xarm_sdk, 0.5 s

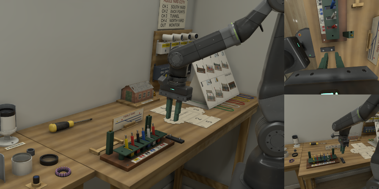R 411 -6 89, 1 3 -100, 97 -23 1, 22. Base. Camera 104 1080 486, 36 -89 -28, -92 -39 8
arm.set_servo_cartesian([410.7, -5.9, 88.8, 179.7, -1.8, 76.7])
arm.set_gripper_position(173)
base.move(0.0, 0.0, 0.0)

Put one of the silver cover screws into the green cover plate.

arm.set_servo_cartesian([410.4, -9.5, 54.1, 179.8, -0.1, 76.6])
base.move(0.0, 0.1, 0.0)
